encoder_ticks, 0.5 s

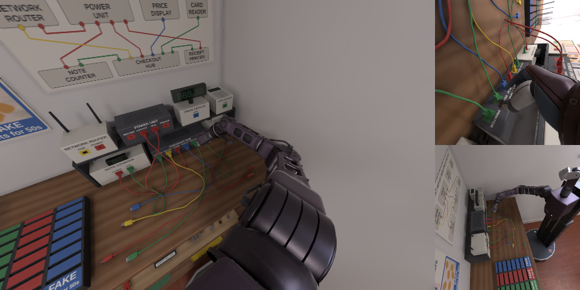R joints 8 60 -2 80 91 -52 -103, 500 -451 92, 57 -30 -77, 36 93 -9, 14, tips 13 21 104, 13 59 105, 5 36 62, -8 34 53, -18 32 48. Torso joints 699. Base. Head -52 45. Camera 100 -68 623, 44 -56 -71, -79 -61 0
2134,2728,2025,2955,3078,1456,877,14,13,21,104,13,59,105,5,36,62,-8,34,53,-18,32,48,699,0,0,2048,1456,2559

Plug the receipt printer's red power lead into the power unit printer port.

1758,2884,2266,3213,2902,1504,1341,13,13,21,104,12,58,105,5,36,62,-8,34,55,-18,32,50,699,0,0,2048,1457,2559
